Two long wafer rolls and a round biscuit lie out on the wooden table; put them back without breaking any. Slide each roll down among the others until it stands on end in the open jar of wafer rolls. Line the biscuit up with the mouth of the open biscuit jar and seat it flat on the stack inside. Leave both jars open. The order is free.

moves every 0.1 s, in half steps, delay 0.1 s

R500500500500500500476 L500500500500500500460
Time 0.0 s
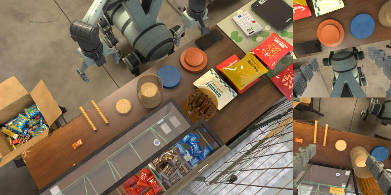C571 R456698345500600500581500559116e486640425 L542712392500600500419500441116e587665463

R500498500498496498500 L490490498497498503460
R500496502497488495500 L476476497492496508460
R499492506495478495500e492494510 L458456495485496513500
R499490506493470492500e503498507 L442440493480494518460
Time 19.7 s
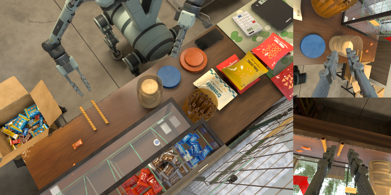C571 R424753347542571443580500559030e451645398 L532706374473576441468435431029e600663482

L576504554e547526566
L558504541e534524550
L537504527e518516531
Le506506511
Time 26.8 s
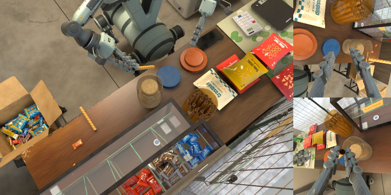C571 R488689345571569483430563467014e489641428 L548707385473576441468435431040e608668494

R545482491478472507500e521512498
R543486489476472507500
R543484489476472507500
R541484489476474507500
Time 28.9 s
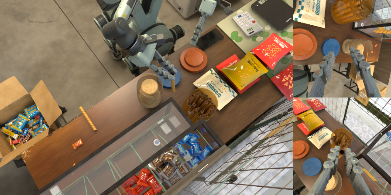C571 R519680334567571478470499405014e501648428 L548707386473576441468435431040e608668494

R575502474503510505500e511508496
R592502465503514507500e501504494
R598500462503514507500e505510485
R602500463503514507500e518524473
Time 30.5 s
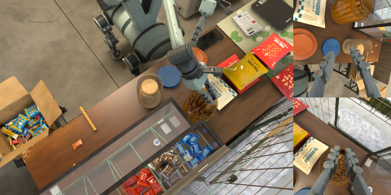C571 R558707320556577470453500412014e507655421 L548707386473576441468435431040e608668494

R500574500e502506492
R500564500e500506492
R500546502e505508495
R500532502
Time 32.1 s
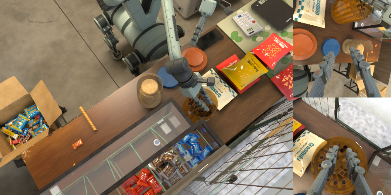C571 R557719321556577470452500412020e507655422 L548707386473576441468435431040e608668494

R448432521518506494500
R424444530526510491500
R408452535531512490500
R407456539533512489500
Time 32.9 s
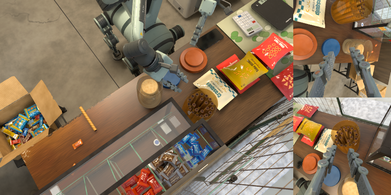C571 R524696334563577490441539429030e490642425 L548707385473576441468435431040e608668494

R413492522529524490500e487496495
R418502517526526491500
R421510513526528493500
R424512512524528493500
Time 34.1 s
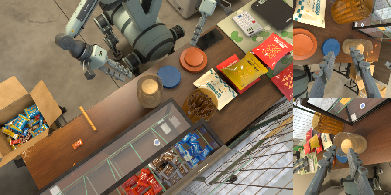C571 R473702342569570483429571505030e475638420 L548707386473576441468435431040e608669494

R429520507522530495500
R428520509520530494500
R428518509519532496500
R431518507521532496500
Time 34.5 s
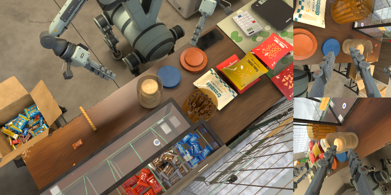C571 R457706344568570478438571533030e469637417 L548707385473576441468435431040e608668494

R431520507522530495500
R431520505520530494500
R438522505520530494500
R444524504520532492500
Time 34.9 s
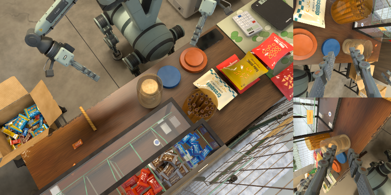C571 R441710346566571473452567557030e463638411 L548707386473576441468435431040e608668494

R448526503520532492500
R452526502518530492500
R457526501518532492500e475508482
R461528500519532490500
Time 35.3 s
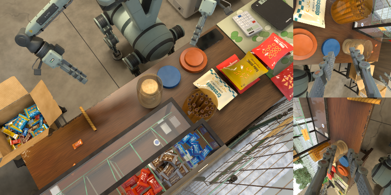C571 R430716346564570468472559576030e457640406 L548707386473576441468435431040e608669494

R466530497517532489500
R468532495517532489500
R472532498517532489500
R474532496515532489500
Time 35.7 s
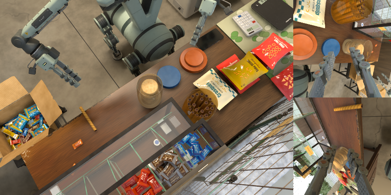C571 R423723346561570462497550587030e454643401 L548707385473576441468435431040e608669494

R479534495515532489500
R481536494517532489500
R485536493515532489500
R487538493515532489500
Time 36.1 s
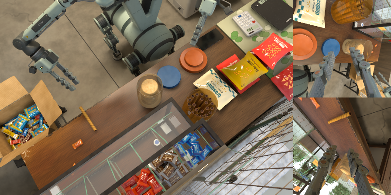C571 R418730344557569456523538590030e452646397 L548707386473576441468435431040e608669494

R487536493515532487500
R489538494515532487500
R489538494513532487500
R490536492513532487500
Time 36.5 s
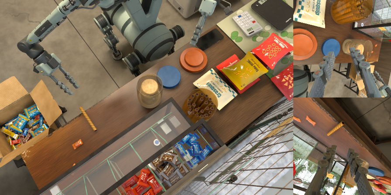C571 R415739343553569450548524584030e451650392 L548707386473576441468435431040e608668494

R490538492515532489500
R490538492515532489500e497512487
R489536494513532487500
R489536494513530487500
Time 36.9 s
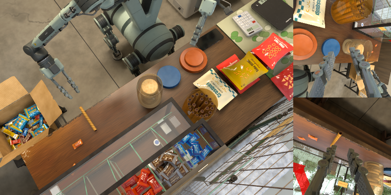C571 R413747341547569445569510572030e449652389 L548707386473576441468435431040e608669494

R491530494512526490500
R495522495510520494500
R498512500
hold
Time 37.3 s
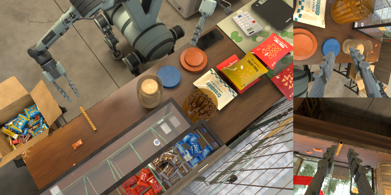C571 R411753340542571443581499559030e449655387 L548707386473576441468435431040e608669494

R500500500500500500500
hold
R500502498500500500488
R507512487
R516524473
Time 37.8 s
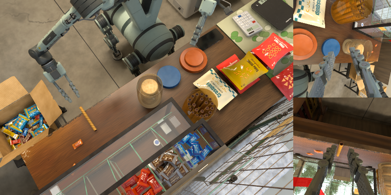C571 R412754339542571443581499559030e450655386 L548707386473576441468435431040e608669494

R522534466
R522536466498500500500
R518530473
R512522482
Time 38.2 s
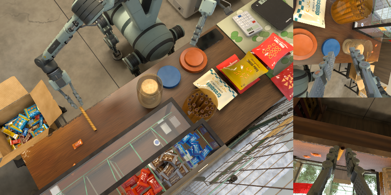C571 R417762332542570443581499559018e450659382 L548707385473576441468435431040e608669494

R506512489
R503506495
R502502498
hold
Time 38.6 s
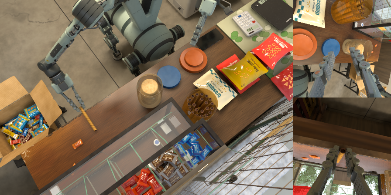C571 R418764330542570443581500559018e450660381 L548707386473576441468435431040e608669494

hold
R500500500500500500495
hold
hold
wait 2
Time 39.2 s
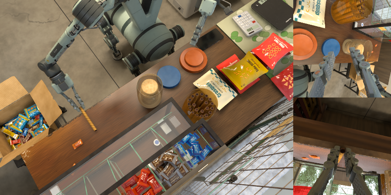C571 R418764330542570443581500559014e450660381 L548707386473576441468435431040e608669494

hold
R500480500500498502500
R502460502499496504500
R505444503494488507500
R509442506492482510500
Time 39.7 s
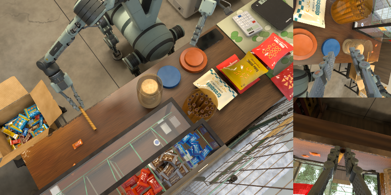C571 R418758331542571443579502561014e453657385 L548707386473576441468435431040e608669494

R505464503494488507500
R502488500498496502500
hold
hold
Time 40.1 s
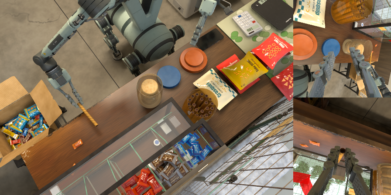C571 R419751331543570444575507566014e455655387 L548707385473576441468435431040e608669494

hold
R505478503492488508500
R510454508486476515500e513476525
R514444511486470517500
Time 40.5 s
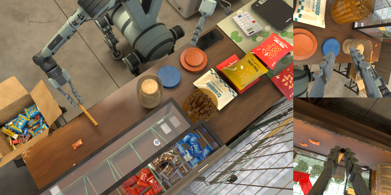C571 R420748332544570444570513570014e457652389 L548707385473576441468435431040e608668494

R512446509486470517500
R513448507484470517500
R513446507484472517500
R514448509484472515500
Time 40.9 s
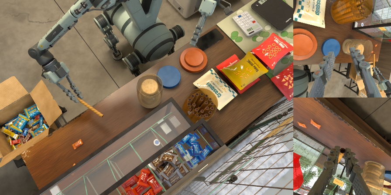C571 R422736334547570446550530581014e461648395 L548707385473576441468435431040e608668494

R515450507484470515500
R519450506484470515500
R521452507484472517500
R525454506484472517500
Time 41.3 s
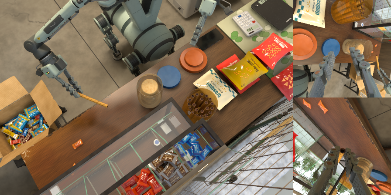C571 R426725335550569448526545585014e465644402 L548707385473576441468435431040e608668494

R528458504484470515500e514484532
R532460503484470515500
R536460502482472515500
R540462503482472515500
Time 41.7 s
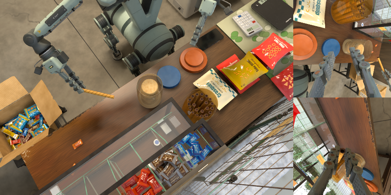C571 R433715336552570451501557582014e469641408 L548707386473576441468435431040e608668494

R543464501482472515500
R545468500481472514500
R549470499481470514500
R554472497483470513500
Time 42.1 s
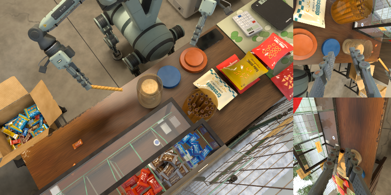C571 R443708337555569453477567571014e475640415 L548707386473576441468435431040e608668494

R556474496483472513500
R561476495481472512500
R562476495481470512500e522498529
R564476496481470512500e523498527
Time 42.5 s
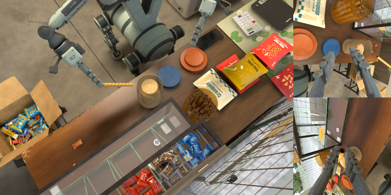C571 R456702336558569456456572553014e481640420 L548707386473576441468435431040e608669494

R564478496481472512500e525502524
R565478494481472512500e526504522
R563478493481472514500e524504520
R562478495481470514500
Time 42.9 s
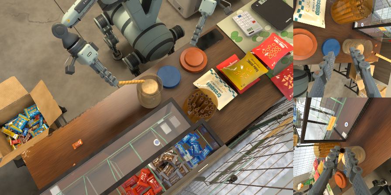C571 R470697334560568459439573531014e487640425 L548707386473576441468435431040e608668494

R564478496481470512500
R565478494481472512500e531516509
R565478494481472512500e535518508
R562480495481472512500e534518505
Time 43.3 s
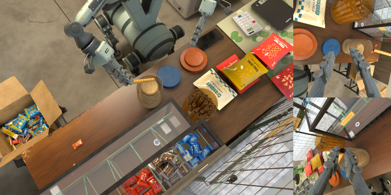C571 R484692333561569462427568505014e493643428 L548707386473576441468435431040e608668494

R560480497481472512500e525514506
R556480496481472510500e524514503
R552480497479470510500e522514501
R546486498479470512500
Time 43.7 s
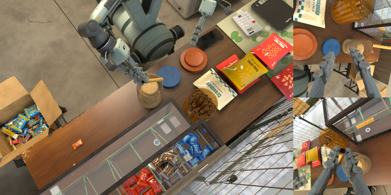C571 R497687332563570466422560479014e499647428 L548707386473576441468435431040e608668494

R543486499479472510500
R539486498479472510500
R535488499479472510500
R529490500479472510500
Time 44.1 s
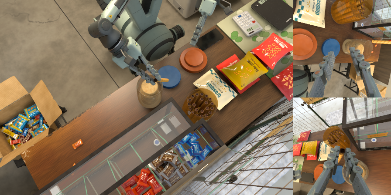C571 R507684332564570469425548454014e501648429 L548707386473576441468435431040e608668494

R526490502479470510500
R522492503480470508500
R520494502480472508500
R516494501478472507500
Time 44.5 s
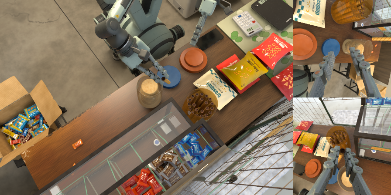C571 R512683332566570472435533431014e501648429 L548707386473576441468435431040e608668494

R516494503478470507500
R516494503480470508500
R514496503479472510500
R514496503477472509500
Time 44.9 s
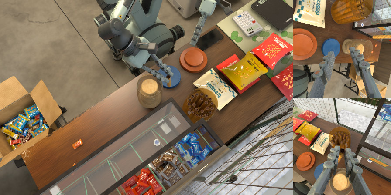C571 R516681333567570476451517414014e501648428 L548707386473576441468435431040e608668494

R516496503480472508500
R512496503484478507500e492496500
R508498502489484504500
R504496501494490501500
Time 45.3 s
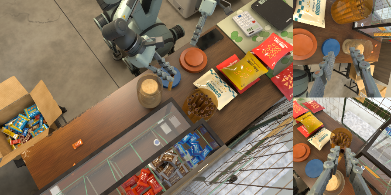C571 R518681334567571478468502405014e500647428 L548707385473576441468435431040e608669494

hold
R500500500500500500500
hold
R504500499
R522502493500502500500
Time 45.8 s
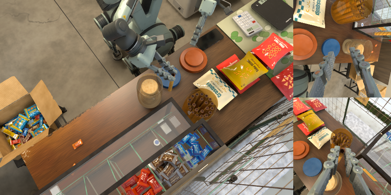C571 R519680334567571479470500404014e500647428 L548707386473576441468435431040e608669494

R544502485500504500500
R570502479500506500500
R588502472500508500500e513510495
R597502468500510500500e508508492
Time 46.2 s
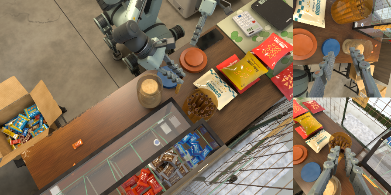C571 R531681330567571477467500406014e503650427 L548707386473576441468435431040e608668494

R593502467500510500500e503508486
R580514472500508500500e507512485
R560528480500506498500e508510490
R531540488e502502498
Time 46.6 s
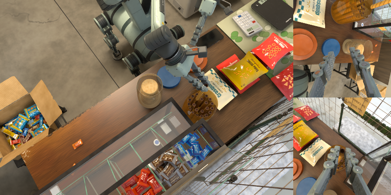C571 R550683324564572474462501408014e505653423 L548707386473576441468435431040e608668494

R509548496e501500506
R498546500e505502507
R500544500e501500506
R498542500e499498504
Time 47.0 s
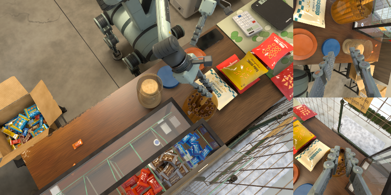C571 R552693323565571473461501408014e505653424 L548707386473576441468435431040e608668494

R498546500e496496501
R500556500
R500568500
R500578500
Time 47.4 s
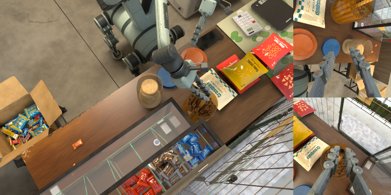C571 R552705323565571473461501408014e506653423 L548707386473576441468435431040e608668494

R498578500e502506490
R500568500e496502489
R500556500e500506490
R500542502
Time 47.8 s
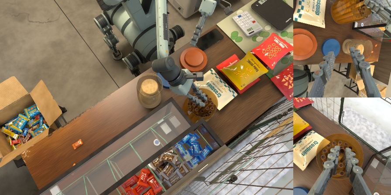C571 R552720323565571473461501408014e506655421 L548707386473576441468435431040e608668494

R498530500
R500516500
R500508500500502500506
hold
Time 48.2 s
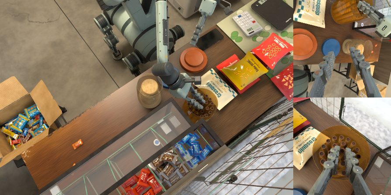C571 R552726323565571473461501408014e507656420 L548707385473576441468435431040e608668494

hold
hold
hold
hold
